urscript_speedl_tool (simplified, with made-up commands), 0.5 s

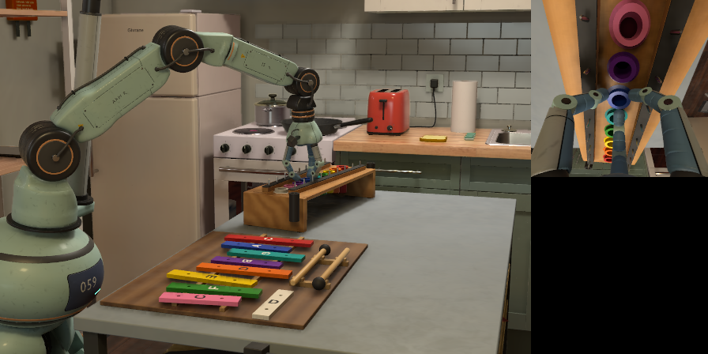R 106 379 2026, 6 100 8, -61 -2 79, 33, tips 0 -26 146, 20 12 146, -21 11 147. Base. Camera 483, 0 19 98, 100 1 0

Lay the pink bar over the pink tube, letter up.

speedl(in_tool([-0.005, 0.001, -0.057, 0.00, 0.00, 0.00]), a=5)
rq_move(190)
set_thumb([0.000, 0.000, 0.002])
set_index([0.005, 0.003, 0.002])
set_middle([-0.004, 0.004, 0.000])
set_base([0.000, 0.000, 0.000])
